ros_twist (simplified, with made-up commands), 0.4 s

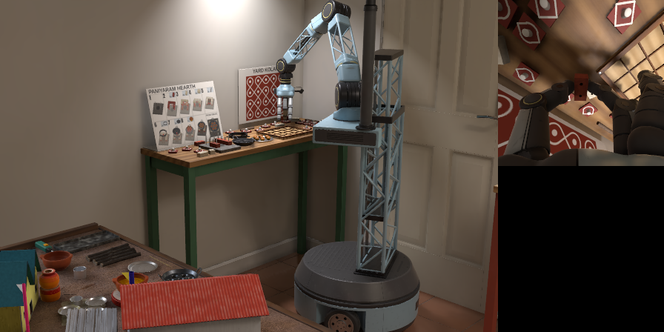R 539 -452 64, -1 4 -100, -30 95 4, 21, tips 0 -23 176, 30 105 171, 0 21 178, -30 106 170. Base. Camera -698 3164 770, 36 -90 -25, -93 -37 0

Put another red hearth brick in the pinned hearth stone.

twist: {linear: {x: 0.072, y: 0.268, z: 0.021}, angular: {x: 0.00, y: 0.01, z: -0.30}}
gripper: {position: 0.006}
thumb: {thumb_x: 0.000, thumb_y: 0.000, thumb_z: 0.000}
index: {index_x: 0.000, index_y: 0.000, index_z: 0.000}
middle: {middle_x: 0.000, middle_y: 0.000, middle_z: 0.000}
ring: {ring_x: 0.000, ring_y: -0.003, ring_z: 0.001}
cmd_vel: {linear: {x: 0.000, y: 0.000}, angular: {z: 0.000}}
